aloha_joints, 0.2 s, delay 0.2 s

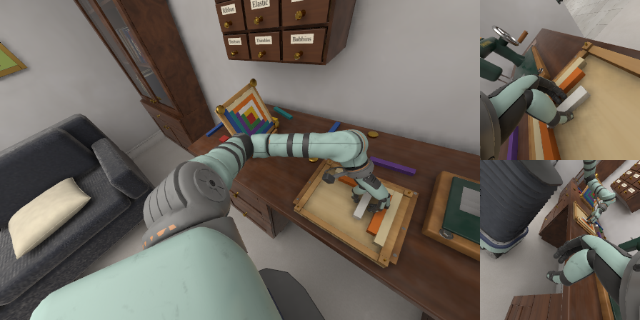R joints 9 87 -3 108 145 -85 -52, 398 -368 78, -1 0 -100, 1 100 0, 26, tips 13 20 104, 20 59 105, 6 59 105. L joints 46 54 -36 110 97 -75 -1, 497 146 24, -1 -1 -100, -34 94 -1, 24, tips 12 -20 104, 20 -57 105, 5 -56 104. Torso joints 167. Base. Head 63 41. Camera 164 74 521, 17 67 -72, 86 -45 -21
[0.802, 0.949, -0.622, 1.912, 1.701, -1.305, -0.020, 0.30, 0.012, -0.020, 0.104, 0.020, -0.057, 0.105, 0.005, -0.056, 0.104, 0.149, 1.525, -0.049, 1.891, 2.537, -1.487, -0.908, 0.32, 0.013, 0.020, 0.104, 0.020, 0.059, 0.105, 0.006, 0.059, 0.105, 0.167, 0.000, 0.000, 0.000, 1.099, 0.722]

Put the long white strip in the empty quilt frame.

[0.567, 0.899, -0.404, 1.899, 1.827, -1.103, -0.403, 0.31, 0.012, -0.020, 0.104, 0.020, -0.057, 0.105, 0.005, -0.060, 0.105, 0.148, 1.525, -0.049, 1.890, 2.537, -1.487, -0.909, 0.32, 0.012, 0.021, 0.104, 0.020, 0.058, 0.105, 0.006, 0.058, 0.105, 0.167, 0.000, 0.000, 0.000, 1.098, 0.722]
